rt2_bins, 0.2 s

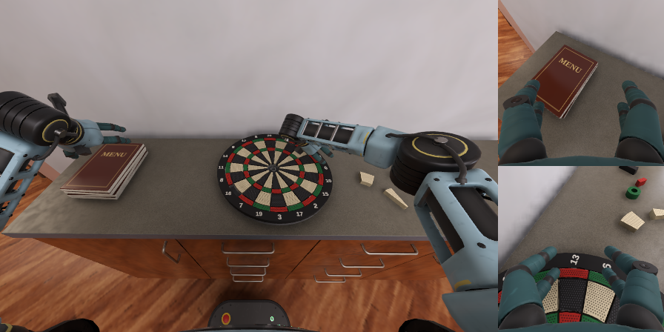R 625 -279 78, 27 -68 -68, -93 -37 0, 66, tips 19 -42 131, 19 41 131, -19 41 131, -19 -41 131. L 511 437 217, 61 35 -71, 50 -87 1, 112, tips 19 66 131, 19 -66 131, -19 -66 131, -19 66 131. Base. Head 0 47. Camera 135 4 523, 68 0 -73, 0 -100 0

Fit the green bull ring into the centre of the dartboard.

0 120 90 130 129 127 148 95 128 128 128 128 128 128 128 128 128 128 128 128 128 127 129 128 128 128 0 128 128 128 128 128 128 128 128 128 128 128 128 128 128 128 128 128
